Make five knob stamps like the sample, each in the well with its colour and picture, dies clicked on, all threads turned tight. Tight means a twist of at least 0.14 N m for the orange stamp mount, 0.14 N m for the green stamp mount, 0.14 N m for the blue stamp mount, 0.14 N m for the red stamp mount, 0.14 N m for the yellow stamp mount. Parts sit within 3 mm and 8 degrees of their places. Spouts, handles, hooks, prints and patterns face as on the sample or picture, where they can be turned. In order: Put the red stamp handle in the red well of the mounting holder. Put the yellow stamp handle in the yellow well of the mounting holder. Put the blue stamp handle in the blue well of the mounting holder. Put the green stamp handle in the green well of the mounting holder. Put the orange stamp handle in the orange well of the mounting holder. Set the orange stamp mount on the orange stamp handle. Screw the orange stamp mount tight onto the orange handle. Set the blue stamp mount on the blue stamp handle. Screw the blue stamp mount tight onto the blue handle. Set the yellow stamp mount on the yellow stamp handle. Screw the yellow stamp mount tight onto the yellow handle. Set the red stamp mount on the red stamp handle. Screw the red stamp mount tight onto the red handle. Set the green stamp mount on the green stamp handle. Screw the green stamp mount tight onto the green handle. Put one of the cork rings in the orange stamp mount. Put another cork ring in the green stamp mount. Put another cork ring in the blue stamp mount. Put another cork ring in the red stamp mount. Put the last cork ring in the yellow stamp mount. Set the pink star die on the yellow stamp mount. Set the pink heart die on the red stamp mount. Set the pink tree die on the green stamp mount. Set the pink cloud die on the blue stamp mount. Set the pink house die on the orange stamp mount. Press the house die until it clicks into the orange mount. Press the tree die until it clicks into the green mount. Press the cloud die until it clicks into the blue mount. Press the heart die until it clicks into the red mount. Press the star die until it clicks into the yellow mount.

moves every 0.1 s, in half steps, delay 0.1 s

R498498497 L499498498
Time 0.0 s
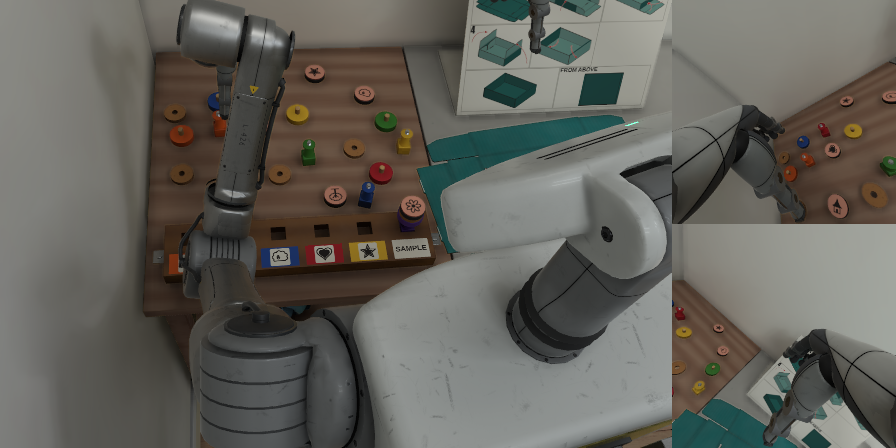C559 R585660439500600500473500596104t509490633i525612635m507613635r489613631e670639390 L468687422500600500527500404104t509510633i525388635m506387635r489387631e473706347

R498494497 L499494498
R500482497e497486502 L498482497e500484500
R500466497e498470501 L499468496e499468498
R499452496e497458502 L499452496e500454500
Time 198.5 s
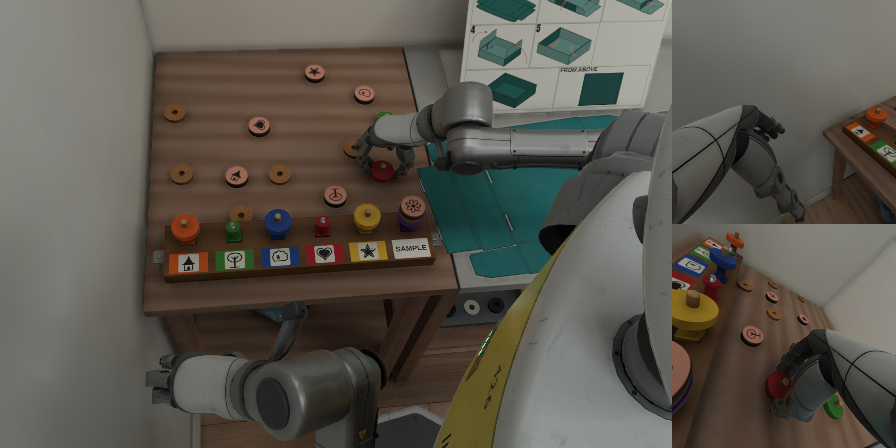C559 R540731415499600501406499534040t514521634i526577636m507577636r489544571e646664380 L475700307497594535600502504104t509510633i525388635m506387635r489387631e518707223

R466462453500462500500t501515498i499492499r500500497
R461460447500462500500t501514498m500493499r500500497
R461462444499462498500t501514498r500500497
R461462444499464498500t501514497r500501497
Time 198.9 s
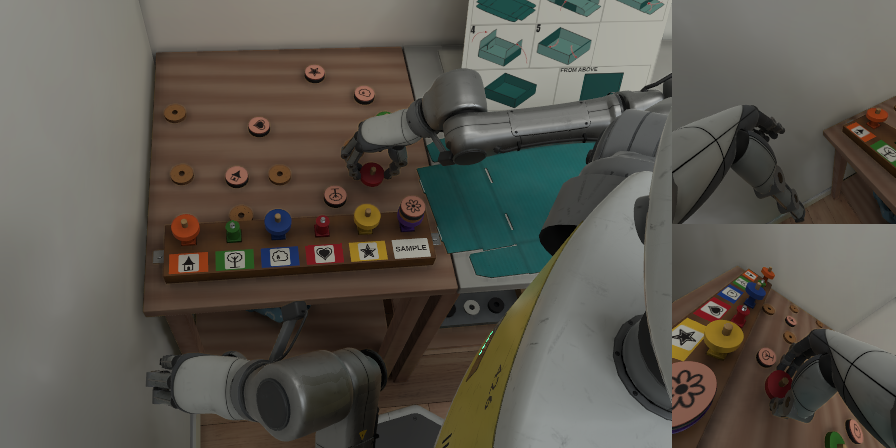C559 R533723405499600501400499505039t514522634i526576636m507577635r489544566e642652395 L475700307497594535600502504104t509510633i525388635m506387635r489387631e518707223

R459464445498464501500t501514497r500501497
R458464444498462501500t501515497r500501497
R458464444499462498500t501514497r500501497
R458464444499462498500t501514497
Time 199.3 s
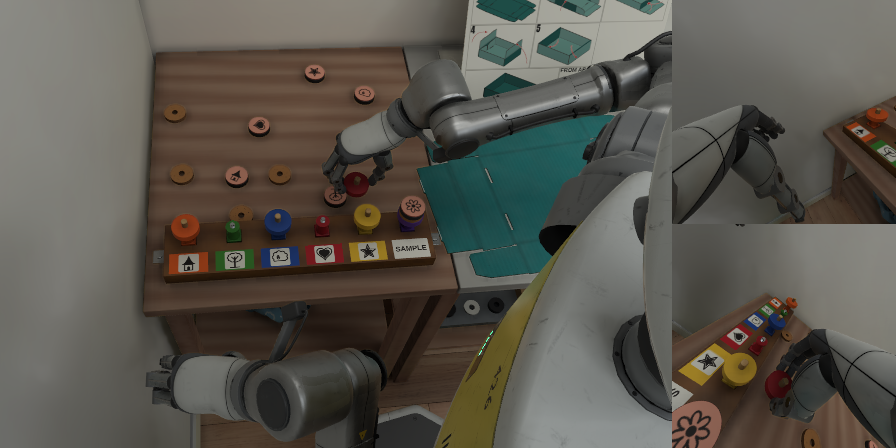C559 R525717396499600501402499483039t514522634i526576636m507576635r489545563e635647402 L475700307497594535600502504104t509510633i525388635m506387635r489387631e518707223

R461466444499462498500t501514497r500501499
R463470447498462501500t501514498
R466474450498462501500t501514498e443496527
R472484461499462498500t501514498
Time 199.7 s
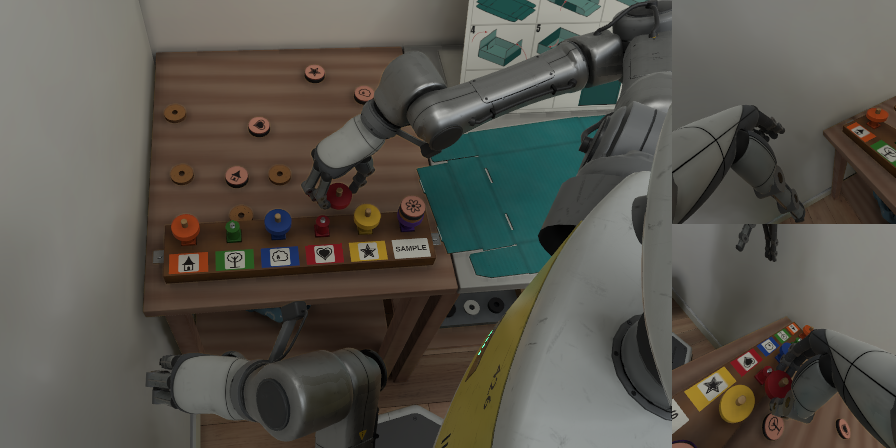C559 R516710384499600501411500454039t514521634i526576636m507576635r489546561e621643412 L475700307497594535600502504104t509510633i525388635m506387635r489387631e518707223

R479492471499466498500t501515497
R488498484500478500500t501515497
R497498492t501515497i499493498
Rt501515497
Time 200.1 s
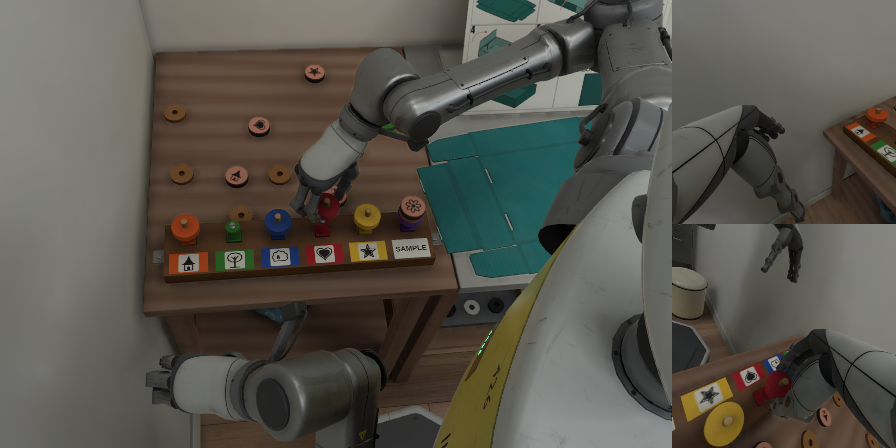C559 R512709379500600501422500438039t514521634i526576636m507576635r489546561e614643415 L475700307497594535600502504104t509510633i525388635m506387635r489387631e518707223

Rt501515497
R500500497497500500500t501515497
R499518498495500497500t501514497
R497536500493500495500t501514497
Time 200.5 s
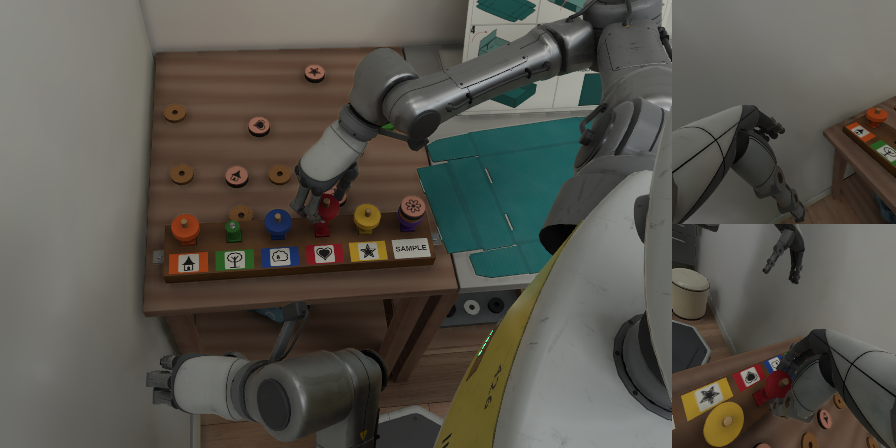C559 R512710379500600499422500437039t514521634i526576635m507576635r489546561e614643415 L475700307497594535600502504104t509510633i525388635m506387635r489387631e518707223

R499536498t501514497
R500526497t501515498
R502518496t501515498
R500514497t501515498
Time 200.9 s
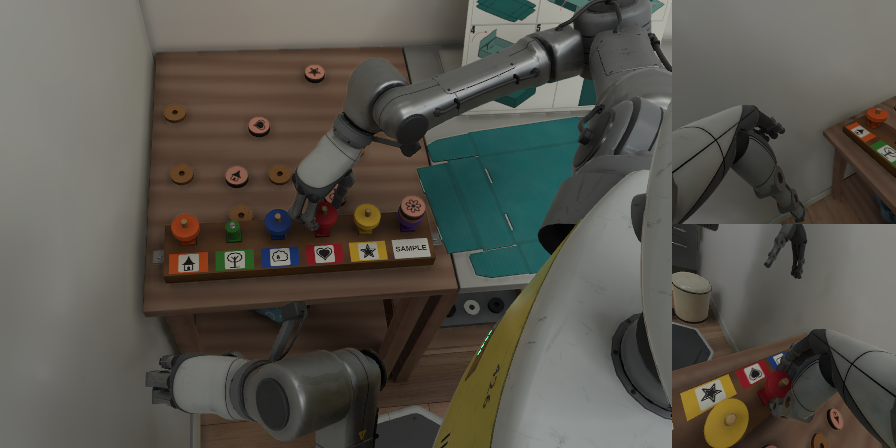C559 R512716379502600497422500437039t514521634i526576635m507576635r489546561e613646414 L475700307497594535600502504104t509510633i525388635m506387635r489387631e518707223

R500508497t501515497
Rt501515497
R502500499t501515497
Rt501514497
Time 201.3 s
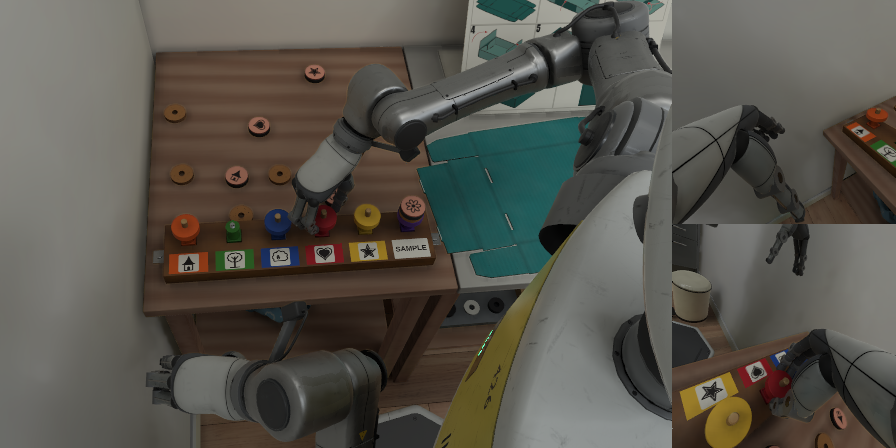C559 R512718379502600497422500437038t514522634i526576635m507576635r489546561e612648413 L475700307497594535600502504104t509510633i525388635m506387635r489387631e518707223

R502500499502508499500t501517497i499491499m499492498
R503500498503542498500t501521495i499489498m499490497
R505502496503580498500t501521495e559588430
R505502496504600499500t501522495i498488497m500489497
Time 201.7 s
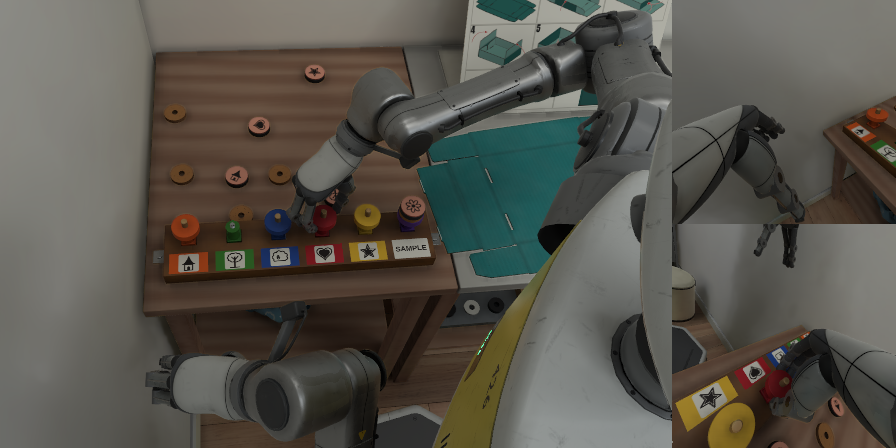C559 R512718379503600497412501453038t514522634i526576635m506576635r489546561e615650412 L475700307497594535600502504104t509510633i525388635m506387635r489387631e518707223

R505500496504608499500t501522495
R503502498504608499500t501522495e510646352
R502502499504608499500t501522495
R502502496506608498500t501522495
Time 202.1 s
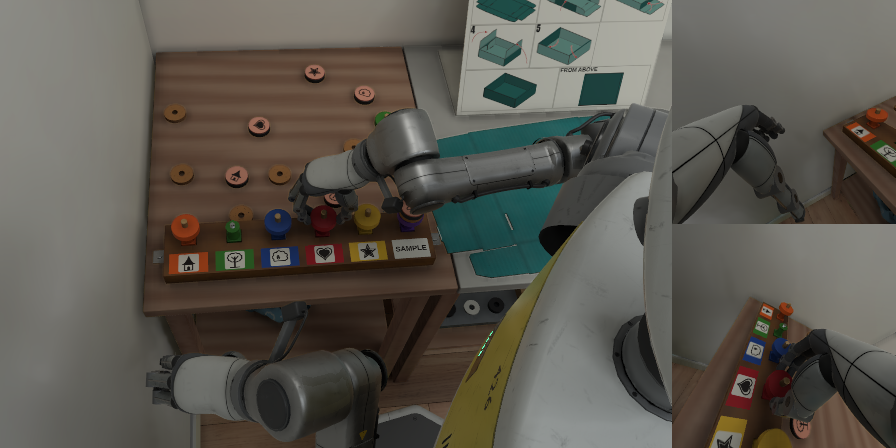C559 R512719379501600497406502534037t514522634i526576635m507576635r489546561e622684380 L475699307497594535600502504104t509510633i525388635m506387635r489387631e518707223

R502500496506608498500t501522495
R502500496503608498500t501522495e406586375
R502500496503602498500t501522495
R501500494504576499500t501522495
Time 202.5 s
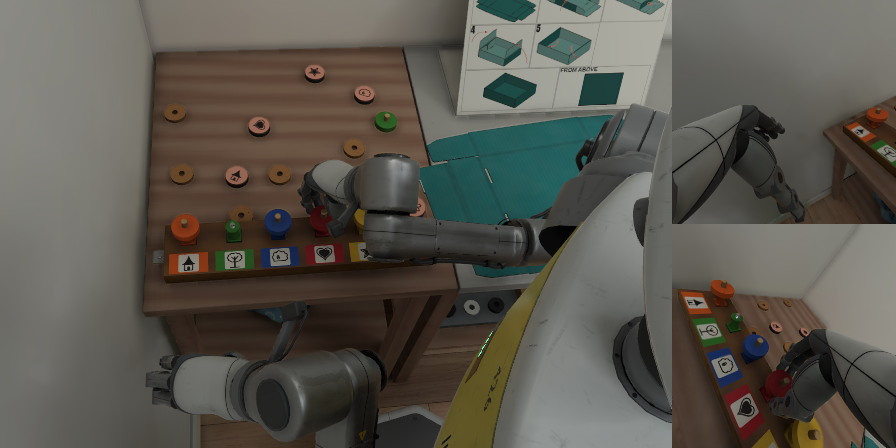C559 R512719379499600498447501585037t514522634i526576635m507576635r489546561e610698359 L475700307497594535600502504104t509510633i525388635m506387635r489387631e518707223

R501500494504548499500t501522495
R502500496503522500500t501522495
Rt501522495
Rt501522495
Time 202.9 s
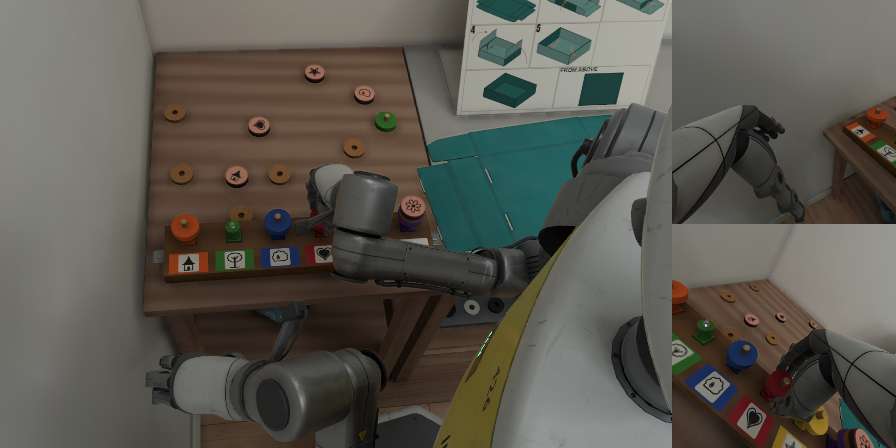C559 R512719379498600501474499597037t514523634i526576635m507576635r489546561e599704347 L475700307497594535600502504104t509510633i525388635m506387635r489387631e518707223

Rt501522495
Rt500517496i499491498m500492497
R500500497499498498500t500506499i500497499m500497499
R500500497499488498500t500499500i500501500m500501500
R502500499500450500500e552478553
R502500499500412500500t500499500
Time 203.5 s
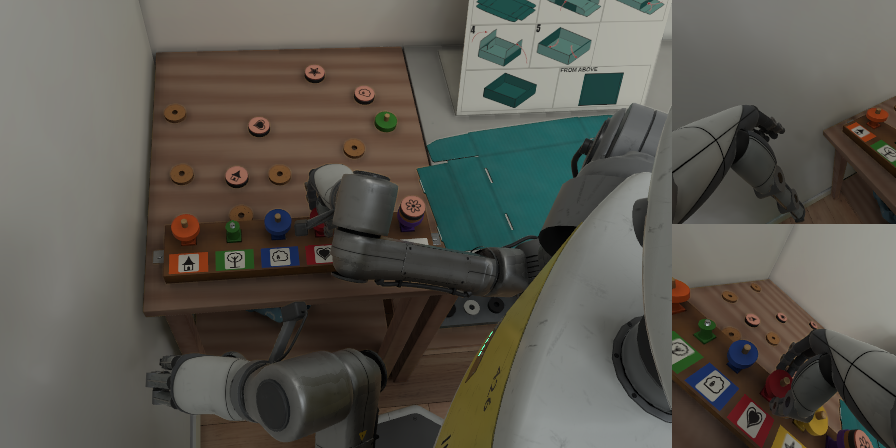C559 R512719379499600500471499596039t514522634i526577635m507577635r489546561e600704348 L475700307497594535600502504104t509510633i525388635m506387635r489387631e518707223

R504498499500390500500i500501500m500501500e609424628
R504496499498386501500t500497500i500503500m500503500
R504496499498386501500t499496500i500506500m500506500r500499503
R502496499498386501500t499497500m500505500r500499506
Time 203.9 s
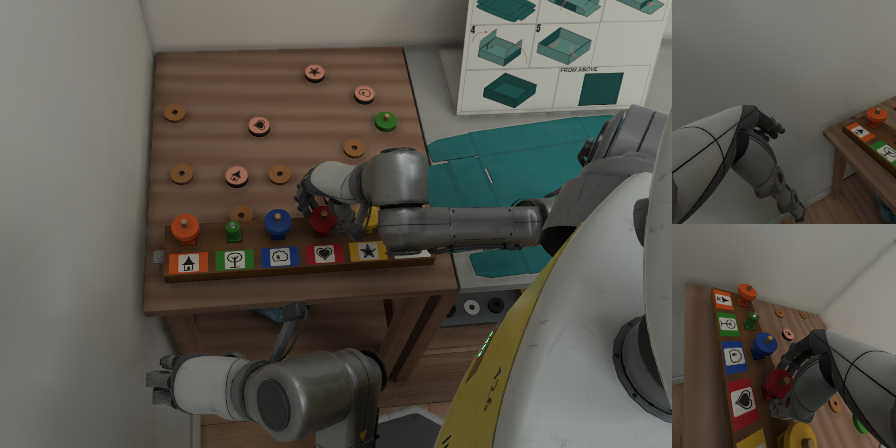C559 R512719379501600501416500555043t514520634i526579635m507579636r489546561e618691371 L475699307497594535600502504104t509510633i525388635m506387635r489387631e518707223

R500496497497384502500t500499500i500502500r500499506
R500496497496384501500t500501500r500499506
R501494502496386501500r500499505
R501494504497388500500m500499500e411348613
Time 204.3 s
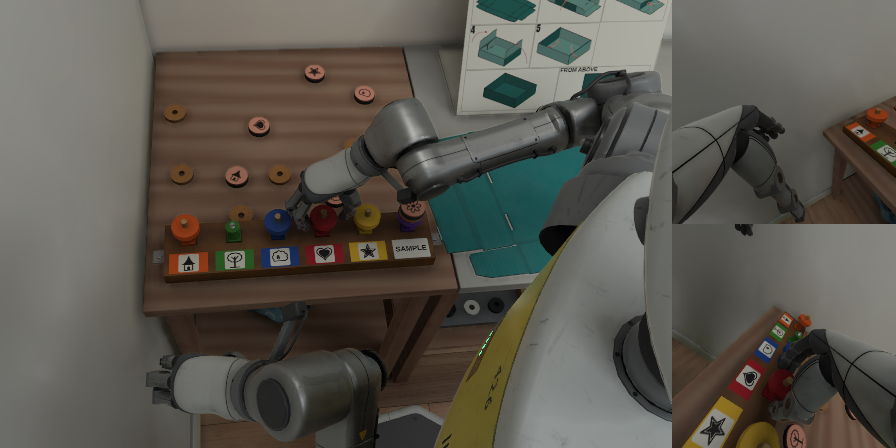C559 R513720378501600501406501466050t513518634i526583635m507584636r489544568e617652409 L475700307497594535600502504104t509510633i525388635m506387635r489387631e518707223

R501494507498390501500r500499502
R500492503497388500500
R499490498497386500500e396488526
R498492497496384498500e393520510
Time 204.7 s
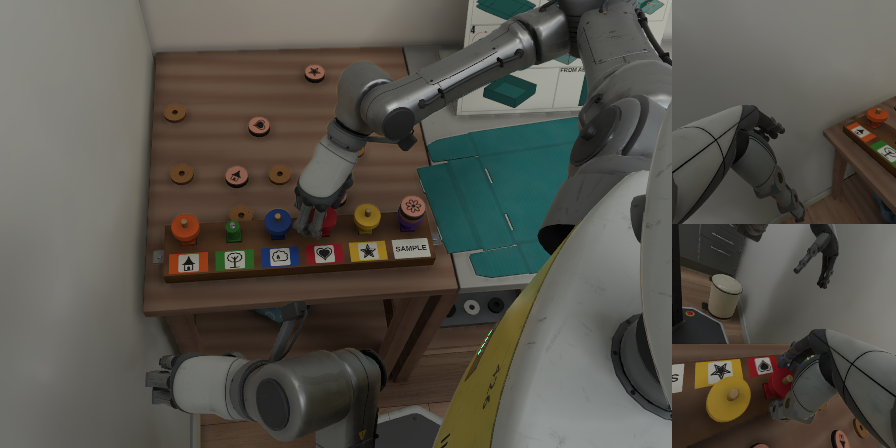C559 R513720380500600502449502414049t513518634i526583635m507583636r489543571e603638420 L475700307497594535600502504104t509510633i525388635m506387635r489387631e518707223

R498494497498384497500e393526503
R496494498499384498500
R496496495500386497500
R498496497500386497500
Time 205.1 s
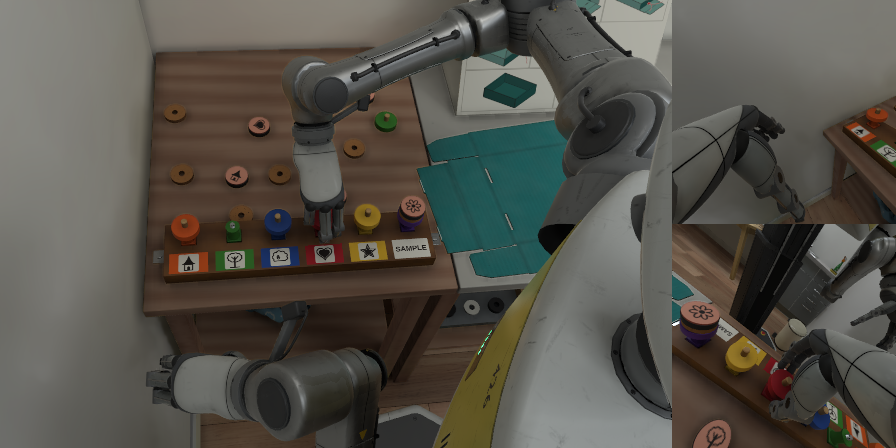C559 R513719380499600500528500404049t513518634i526583635m507583636r489543571e582642421 L475700307497594535600502504104t509510633i525388635m506387635r489387631e518707223

R498496497502384499500
R498496497502392499500e414496489
R498496497503430498500
hold
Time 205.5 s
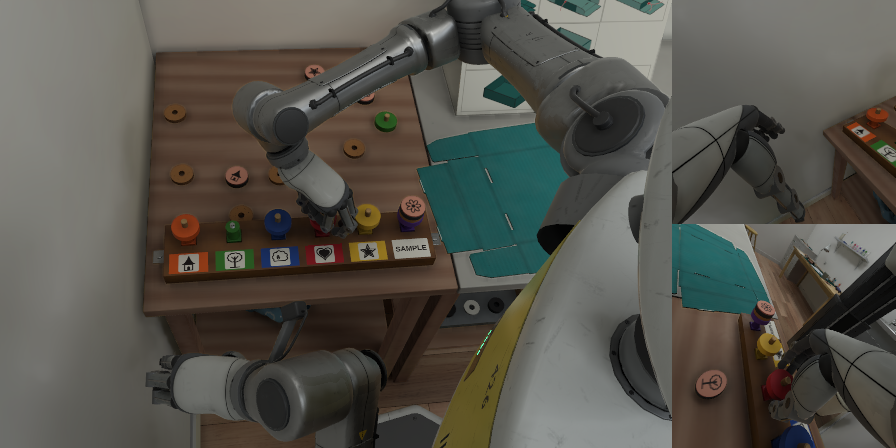C559 R512719380500600499588500452049t513518634i526583635m507583636r489543571e564644419 L475700307497594535600502504104t509510633i525388635m506387635r489387631e518707223

R502498499502494499500
hold
hold
R500498497500504500500t500502500i500498500m500498500
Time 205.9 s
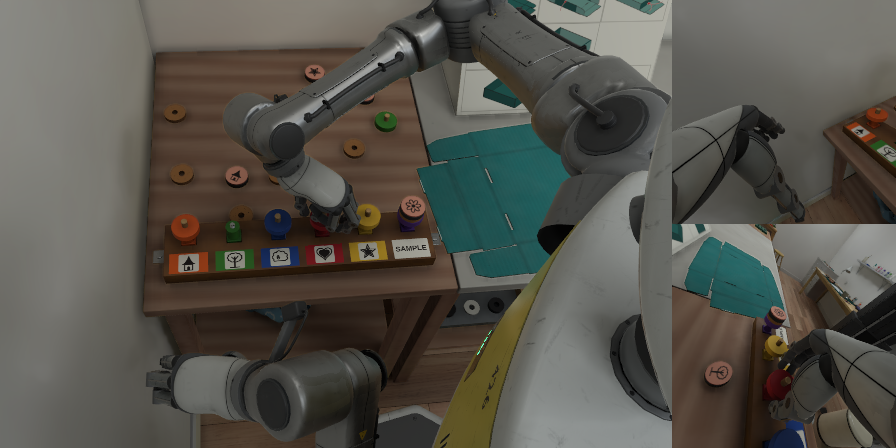C559 R512719380501600500593500464049t513518634i526583635m507583636r489543571e561644418 L475700307497594535600502504104t509510633i525388635m506387635r489387631e519707223

R500498497500506500500t501505500i500495500m500494500
R500498497500508500500i500495500
R500498497501514502500t501504500i500495500m500495500
R502498499501548502500i499499500m500498499
